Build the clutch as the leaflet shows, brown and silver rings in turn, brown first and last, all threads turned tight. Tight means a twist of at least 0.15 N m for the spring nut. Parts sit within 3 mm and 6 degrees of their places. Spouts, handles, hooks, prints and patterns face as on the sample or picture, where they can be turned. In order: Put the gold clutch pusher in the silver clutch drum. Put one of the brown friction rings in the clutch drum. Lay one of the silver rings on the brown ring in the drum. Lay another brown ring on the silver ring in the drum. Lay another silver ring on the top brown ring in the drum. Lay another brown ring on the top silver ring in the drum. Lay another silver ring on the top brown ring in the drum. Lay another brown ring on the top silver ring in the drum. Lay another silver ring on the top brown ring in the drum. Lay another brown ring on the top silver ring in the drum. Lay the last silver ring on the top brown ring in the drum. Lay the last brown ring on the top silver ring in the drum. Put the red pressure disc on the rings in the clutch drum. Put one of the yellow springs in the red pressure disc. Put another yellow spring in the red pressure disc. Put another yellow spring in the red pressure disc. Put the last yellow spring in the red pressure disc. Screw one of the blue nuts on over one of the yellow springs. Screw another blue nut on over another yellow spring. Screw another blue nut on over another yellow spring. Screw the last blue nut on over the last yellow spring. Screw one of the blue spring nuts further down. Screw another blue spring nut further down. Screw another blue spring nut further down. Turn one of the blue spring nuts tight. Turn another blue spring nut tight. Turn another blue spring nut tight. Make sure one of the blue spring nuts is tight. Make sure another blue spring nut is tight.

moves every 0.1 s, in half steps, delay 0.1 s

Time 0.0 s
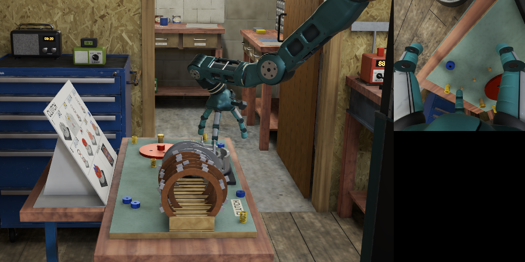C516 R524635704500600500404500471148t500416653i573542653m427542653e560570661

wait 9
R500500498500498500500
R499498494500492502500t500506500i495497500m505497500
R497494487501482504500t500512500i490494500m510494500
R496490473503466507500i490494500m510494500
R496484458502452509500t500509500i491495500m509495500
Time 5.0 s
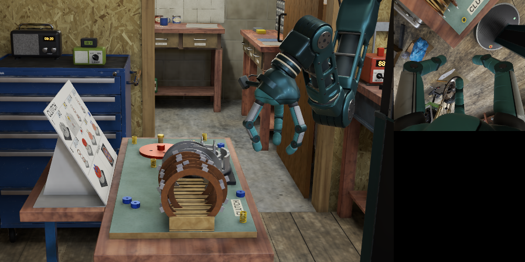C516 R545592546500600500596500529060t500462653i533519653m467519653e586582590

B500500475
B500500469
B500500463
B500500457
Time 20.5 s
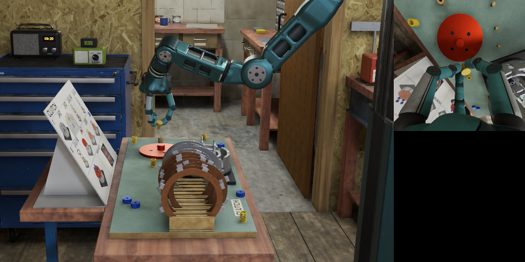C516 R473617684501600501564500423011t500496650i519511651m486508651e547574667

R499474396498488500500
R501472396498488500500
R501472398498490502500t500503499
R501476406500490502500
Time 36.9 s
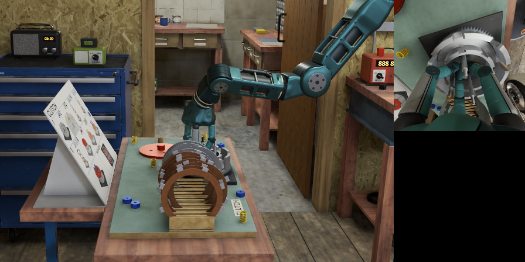C516 R505632647500600500575500434000t500492652i507504652m493504652e583576650

hold
R500504500m505497498
R500504500t500506497i492496495m509495495
R500506500t500510495i487493492m514492492
Rt500511494i487492491m515491490
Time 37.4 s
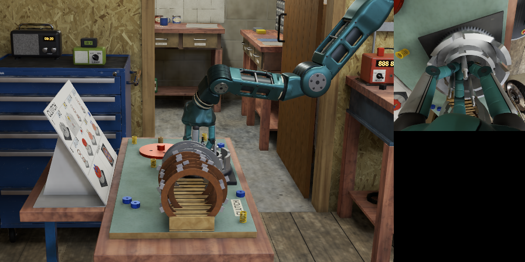C516 R506632647499600500575500434000t500492652i507504652m493504653e583576650

R500506500
R500506500502500500500
R500506500
R500506500502500500500
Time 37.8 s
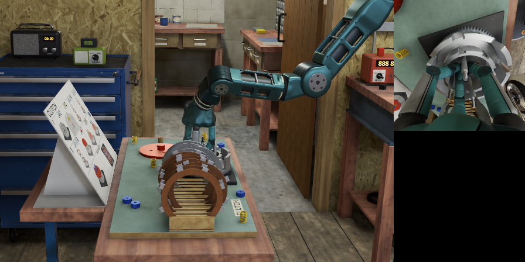C516 R506633647499600500575501434000t500493652i506504652m494504652e584576650

R500506500502500502500
R500506500502500502500
R500504500504500503500
hold
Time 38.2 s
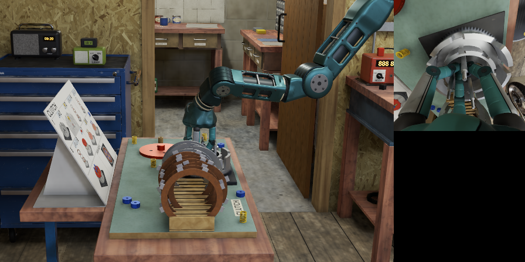C516 R506633647497600502575503434000t500493652i506504652m494504652e585577649

R500504500502500502500t500511495
R500504500502500502500
R500500500500500498500
R500500500498500498500
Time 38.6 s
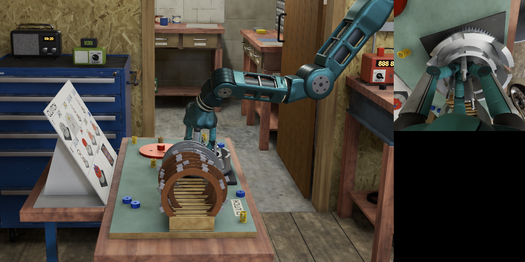C516 R506633647495600504575506434000t500493652i506504652m494503652e586577649

hold
hold
hold
R498498500
R498492500
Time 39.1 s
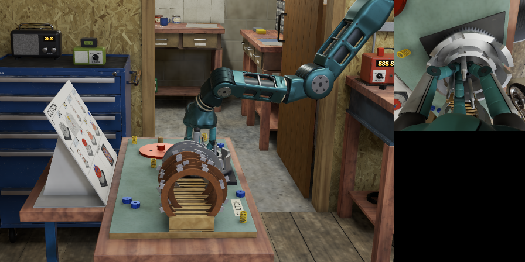C516 R506633647496600503575505434000t500493652i506504652m494504652e585577649

R500484500
R500476500t500510495i489493493m513492492
R500466500498500498500t500511494i487493492m515491491
R500454500
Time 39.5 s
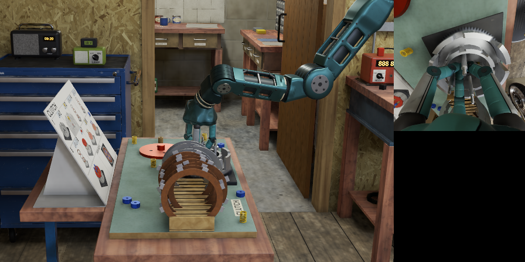C516 R506630647496600503575505434000t500493652i506504652m494504652e585577649

R500448500497500495500
R502446498497500495500
R504450493497500495500
R510460484t500505498i494497497m507496496
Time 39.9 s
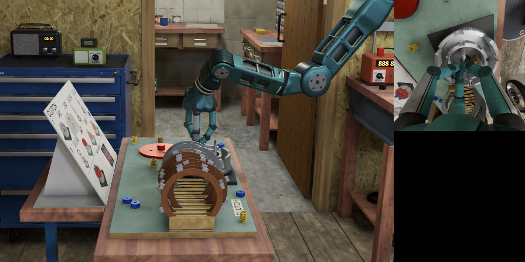C516 R506620647498600501575502434000t500493652i506504652m494503653e583575649

R516474475498500498500t500502498i497498498m505497497
R516484473m504497497
R513492478t500503498
R509496486
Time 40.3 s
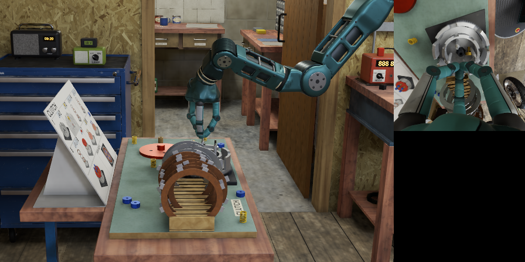C516 R508614643500600500575500434000t500492652i507504652m493504653e583575647

R506500493
hold
hold
R496498501496508501500
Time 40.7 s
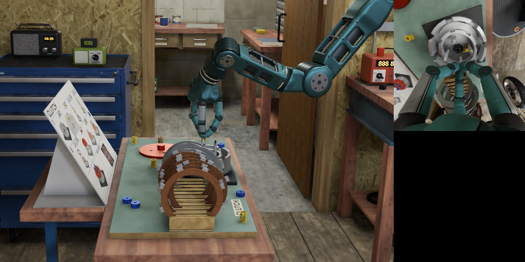C516 R510613641500600500575500434000t500492652i507504652m493504653e583575646

R489496502491516504500t500499499i500500499m501499498
R483494503482532508500t500493500i506503500m494503500
R477494503475546513500t500488500i510506500m490506500
R469492504468558516500i509505501
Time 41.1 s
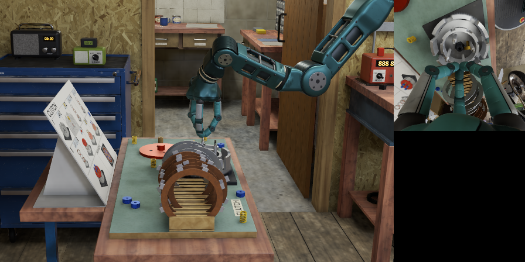C516 R508613641497600494566497425002t500490652i508505652m492504652e582574647

R464492505464564517500
R463494502462568517500
R465498503462568517500
R467498503462568517500
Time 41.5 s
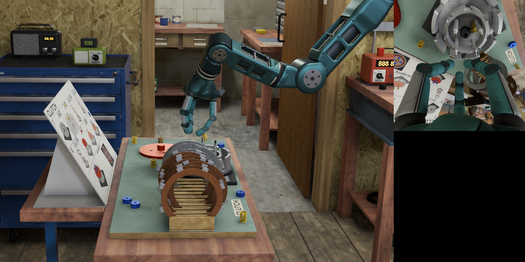C516 R500611641478594475529482406022t500480652i517510653m483510653e580573651

R471500504462568515500t500501500
R471500502465568513500
R473502502465570511500
R475502501465572511500
